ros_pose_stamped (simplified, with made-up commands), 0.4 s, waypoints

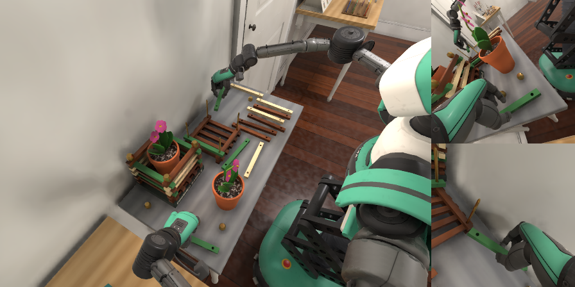R 688 -104 879, 0 0 -100, 91 41 0, 3, tips 15 33 124, 16 59 125, 7 44 64, -9 41 57, -22 41 51. L 410 414 841, -1 0 -100, -25 97 1, 11, tips 15 -29 124, 15 -65 125, 6 -43 74, -10 -40 66, -21 -39 60. Base. Camera 242 513 1514, 37 -49 -79, -80 -60 0
right_pose: {position: {x: 0.6880, y: -0.1044, z: 0.8788}, orientation: {x: 0.544, y: 0.839, z: 0.002, w: 0.001}}
right_gripper: {position: 0.0027}
right_thumb: {thumb_x: 0.0152, thumb_y: 0.0335, thumb_z: 0.1241}
right_index: {index_x: 0.0157, index_y: 0.0586, index_z: 0.1251}
right_middle: {middle_x: 0.0068, middle_y: 0.0438, middle_z: 0.0639}
right_ring: {ring_x: -0.0095, ring_y: 0.0408, ring_z: 0.0566}
right_little: {little_x: -0.0215, little_y: 0.0411, little_z: 0.0512}
left_pose: {position: {x: 0.4097, y: 0.4140, z: 0.8409}, orientation: {x: 0.125, y: -0.992, z: -0.002, w: 0.003}}
left_gripper: {position: 0.0106}
left_thumb: {thumb_x: 0.0149, thumb_y: -0.0285, thumb_z: 0.1245}
left_index: {index_x: 0.0152, index_y: -0.0649, index_z: 0.1254}
left_middle: {middle_x: 0.0063, middle_y: -0.0433, middle_z: 0.0744}
left_ring: {ring_x: -0.0098, ring_y: -0.0403, ring_z: 0.0665}
left_little: {little_x: -0.0209, little_y: -0.0394, little_z: 0.0595}
base: {forward: 0.0000, left: 0.0000, turn_left: 0.000}

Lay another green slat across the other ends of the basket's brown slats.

right_pose: {position: {x: 0.6697, y: -0.0812, z: 0.9073}, orientation: {x: 0.411, y: 0.912, z: 0.001, w: 0.002}}
right_gripper: {position: 0.0000}
right_thumb: {thumb_x: 0.0171, thumb_y: 0.0513, thumb_z: 0.1180}
right_index: {index_x: 0.0186, index_y: 0.0410, index_z: 0.1181}
right_middle: {middle_x: 0.0067, middle_y: 0.0449, middle_z: 0.0621}
right_ring: {ring_x: -0.0105, ring_y: 0.0428, ring_z: 0.0558}
right_little: {little_x: -0.0215, little_y: 0.0420, little_z: 0.0504}
left_pose: {position: {x: 0.4095, y: 0.4140, z: 0.8410}, orientation: {x: 0.125, y: -0.992, z: -0.002, w: 0.003}}
left_gripper: {position: 0.0109}
left_thumb: {thumb_x: 0.0149, thumb_y: -0.0284, thumb_z: 0.1245}
left_index: {index_x: 0.0149, index_y: -0.0654, index_z: 0.1254}
left_middle: {middle_x: 0.0062, middle_y: -0.0441, middle_z: 0.0740}
left_ring: {ring_x: -0.0099, ring_y: -0.0404, ring_z: 0.0661}
left_little: {little_x: -0.0211, little_y: -0.0394, little_z: 0.0590}
base: {forward: 0.0000, left: 0.0001, turn_left: 0.000}
